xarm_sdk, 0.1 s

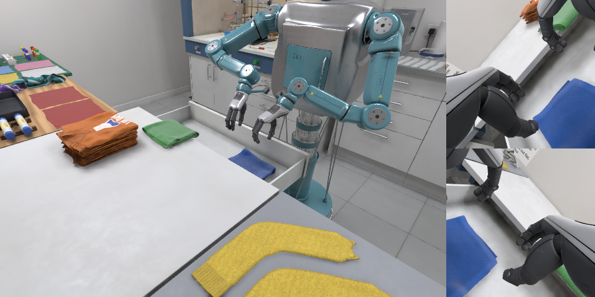R 430 -107 863, 13 3 -99, 97 21 14, 50, tips 15 14 125, 21 79 126, 4 79 126. L 429 39 862, 13 -3 -99, -97 20 -14, 50, tips 16 -14 124, 21 -79 125, 4 -79 125. Base. Camera 1133 558 1364, -58 -61 -54, -73 69 0
right.set_servo_cartesian([429.8, -107.0, 862.7, 172.2, -0.3, 102.1])
right.set_gripper_position(445)
right.move_thumb(14.9, 14.1, 124.7)
right.move_index(20.7, 79.3, 125.7)
right.move_middle(4.5, 79.5, 125.7)
left.set_servo_cartesian([429.1, 39.0, 862.0, -172.2, -0.3, -101.7])
left.set_gripper_position(443)
left.move_thumb(15.5, -14.4, 124.0)
left.move_index(20.8, -79.4, 125.4)
left.move_middle(4.1, -79.5, 125.0)
base.move(0.0, 0.0, 0.0)

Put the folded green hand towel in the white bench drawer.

right.set_servo_cartesian([429.5, -108.5, 862.5, 172.2, -0.4, 102.1])
right.set_gripper_position(448)
right.move_thumb(14.9, 14.2, 124.7)
right.move_index(20.7, 79.2, 125.7)
right.move_middle(4.4, 79.4, 125.7)
left.set_servo_cartesian([428.7, 37.8, 862.1, -172.2, -0.1, -101.7])
left.set_gripper_position(441)
left.move_thumb(15.6, -13.7, 124.0)
left.move_index(20.6, -79.7, 125.5)
left.move_middle(4.1, -80.1, 125.4)
base.move(-5.2, -23.5, 0.0)
